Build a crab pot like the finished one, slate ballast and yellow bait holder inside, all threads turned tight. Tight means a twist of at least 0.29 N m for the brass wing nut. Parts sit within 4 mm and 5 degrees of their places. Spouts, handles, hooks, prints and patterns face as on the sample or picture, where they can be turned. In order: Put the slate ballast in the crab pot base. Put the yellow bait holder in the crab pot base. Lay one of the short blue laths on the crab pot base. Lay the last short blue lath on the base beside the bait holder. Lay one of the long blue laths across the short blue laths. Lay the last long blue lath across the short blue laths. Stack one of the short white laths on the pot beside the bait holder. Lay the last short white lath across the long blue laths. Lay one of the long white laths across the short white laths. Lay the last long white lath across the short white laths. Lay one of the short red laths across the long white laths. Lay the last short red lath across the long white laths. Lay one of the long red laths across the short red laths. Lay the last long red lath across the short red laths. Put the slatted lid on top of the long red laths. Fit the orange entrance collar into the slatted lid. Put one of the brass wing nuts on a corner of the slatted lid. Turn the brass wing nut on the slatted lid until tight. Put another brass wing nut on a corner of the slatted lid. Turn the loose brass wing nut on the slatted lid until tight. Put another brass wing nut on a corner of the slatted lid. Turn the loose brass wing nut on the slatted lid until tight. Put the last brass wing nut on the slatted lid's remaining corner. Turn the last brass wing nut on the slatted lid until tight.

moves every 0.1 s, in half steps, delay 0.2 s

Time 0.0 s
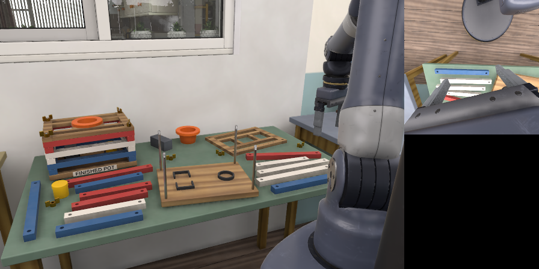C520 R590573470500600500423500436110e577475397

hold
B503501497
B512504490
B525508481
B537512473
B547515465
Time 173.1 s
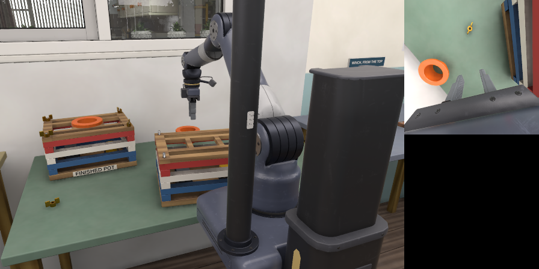C520 R485591567500600498518498402039e517502493

R484532585
R490532558
R496536532
R499524511
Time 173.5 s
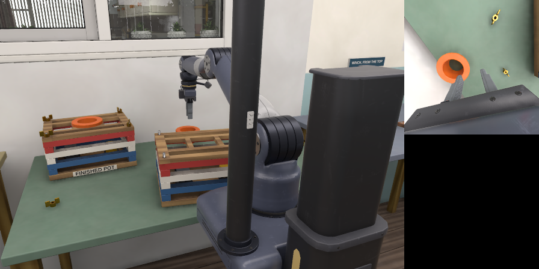C520 R481598588500600498517498402042e513528510

R499510502
hold
hold
hold
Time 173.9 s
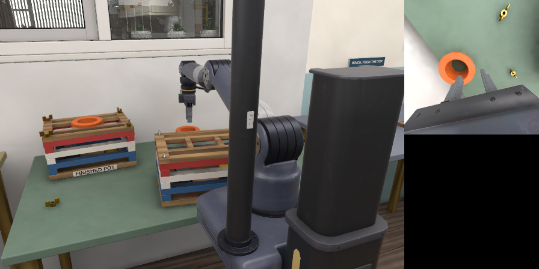C520 R481602591500600498517499402042e512538513

hold
hold
R502496496
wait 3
R501518498
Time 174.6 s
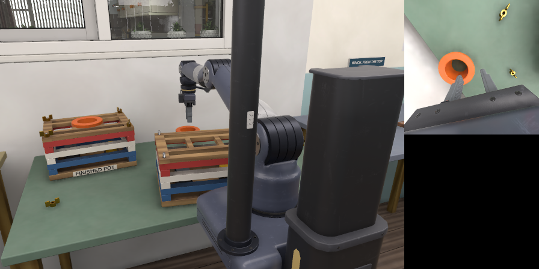C520 R481602590500600499517499402042e512537513

R501538498
R500560500500502500500
R501568503503502499500
R502562501
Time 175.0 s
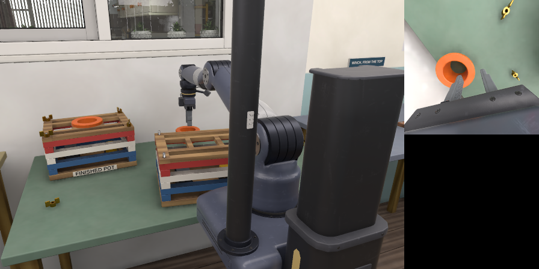C520 R481608591500600499517499401042e512539513

R501540498
R501520498
hold
hold
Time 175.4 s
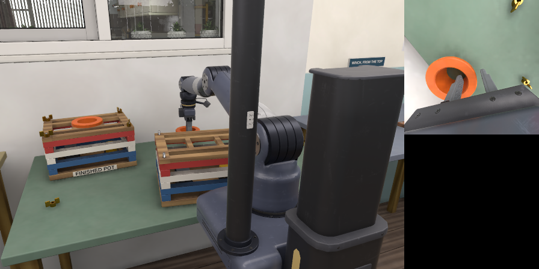C520 R481619591500600499516499401042e511543514

R501496498500500500470
hold
hold
hold
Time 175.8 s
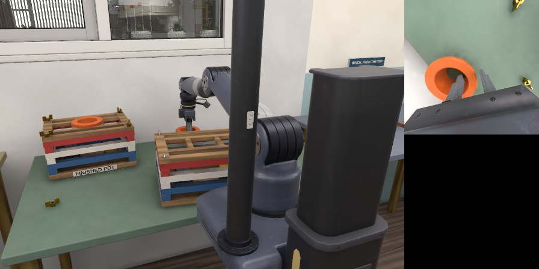C520 R480620591500600499516499401034e511544514

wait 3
R501500498500500500493
R501500498500500500504
hold
hold
